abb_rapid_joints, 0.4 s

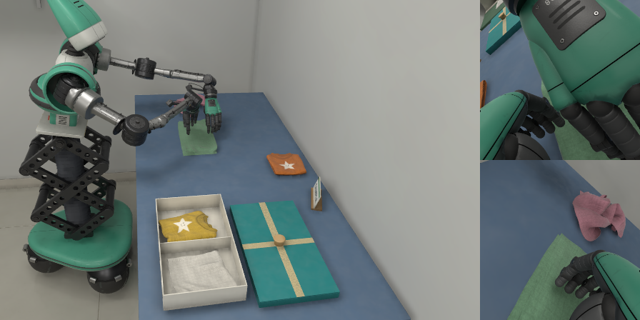R joints 72 32 -65 85 92 -71 -47, 524 -29 48, 0 -1 -100, -2 100 -1, 58, tips 15 10 125, 21 83 125, 4 83 125, -13 84 121, -27 86 109. L joints 83 5 -65 39 94 -73 -63, 626 -26 48, -1 0 -100, -3 100 0, 58, tips 15 -10 124, 21 -83 126, 4 -83 125, -13 -84 122, -27 -86 109. Torso joints 209. Base. Camera 356 -1834 990, 20 83 -52, 98 -19 7
T_ROB_R: MoveAbsJ [72.3,31.8,-65.0,85.4,91.9,-70.9,-46.9], vmax, fine, tool0;
T_ROB_R: g_MoveTo 58.2;
T_ROB_R: Set_thumb [15.2,10.0,124.6];
T_ROB_R: Set_index [21.1,83.1,125.2];
T_ROB_R: Set_middle [3.7,83.3,125.4];
T_ROB_R: Set_ring [-12.8,83.8,121.5];
T_ROB_R: Set_little [-27.2,85.7,109.3];
T_ROB_L: MoveAbsJ [82.8,5.1,-64.7,38.9,94.2,-72.9,-63.3], vmax, fine, tool0;
T_ROB_L: g_MoveTo 58.2;
T_ROB_L: Set_thumb [15.1,-10.0,124.2];
T_ROB_L: Set_index [20.8,-83.0,125.6];
T_ROB_L: Set_middle [3.6,-83.5,125.0];
T_ROB_L: Set_ring [-12.5,-84.1,121.7];
T_ROB_L: Set_little [-27.4,-85.6,109.4];
Set_torso [208.7];
Set_base [0.0,0.0,0.0];

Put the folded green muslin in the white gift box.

T_ROB_R: MoveAbsJ [70.9,31.7,-67.1,83.9,91.8,-68.0,-49.0], vmax, fine, tool0;
T_ROB_R: g_MoveTo 58.1;
T_ROB_R: Set_index [21.0,83.0,125.1];
T_ROB_R: Set_middle [3.8,83.1,125.3];
T_ROB_R: Set_ring [-12.8,83.9,121.5];
T_ROB_R: Set_little [-28.0,85.8,109.2];
T_ROB_L: MoveAbsJ [80.4,4.2,-64.5,36.7,93.6,-70.6,-66.3], vmax, fine, tool0;
T_ROB_L: Set_thumb [15.3,-9.7,124.1];
T_ROB_L: Set_index [20.7,-83.5,125.6];
T_ROB_L: Set_middle [3.6,-83.7,125.0];
T_ROB_L: Set_ring [-12.5,-84.3,121.8];
T_ROB_L: Set_little [-27.3,-85.6,109.4];
Set_base [0.1,-0.2,0.0];
